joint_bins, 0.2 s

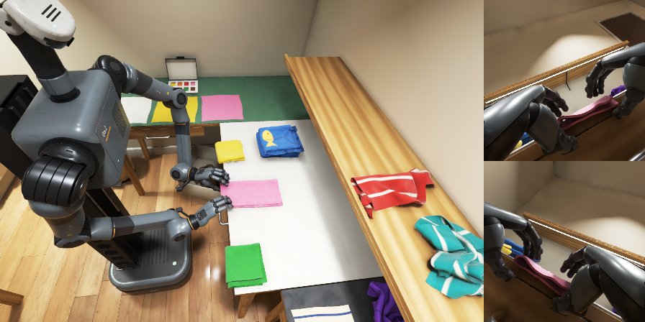R joints -27 0 -24 85 -11 37 8, 450 -72 804, 80 36 -48, 49 7 87, 50, tips 17 13 124, 27 80 125, 6 80 124, -16 80 121. L joints 45 33 -121 77 -68 -87 158, 451 27 802, 77 -40 -49, -50 10 -86, 50, tips 17 -13 124, 27 -80 125, 6 -80 125, -16 -80 121. Torso joints 721. Base. Camera 402 -578 1721, 14 62 -77, 99 -16 5

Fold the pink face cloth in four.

130 128 128 127 128 127 128 133 128 128 128 128 128 128 128 128 128 128 128 128 129 128 129 127 128 129 129 134 128 128 128 128 128 128 128 128 128 128 128 128 128 128 128 128
